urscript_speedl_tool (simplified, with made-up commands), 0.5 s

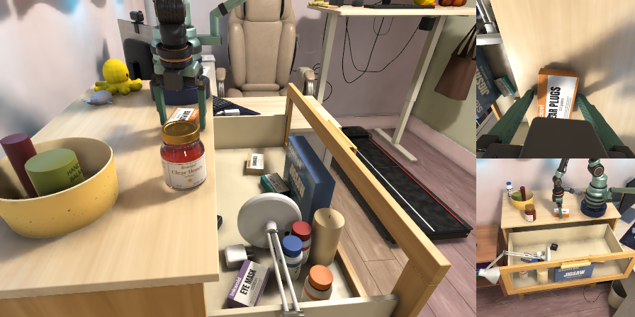R -125 264 577, -3 99 15, -99 -4 10, 80. Camera 561, 0 53 85, 100 -1 0

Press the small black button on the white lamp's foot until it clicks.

speedl(in_tool([-0.012, -0.004, -0.101, 0.00, 0.02, -0.07]), a=5)
rq_move(128)
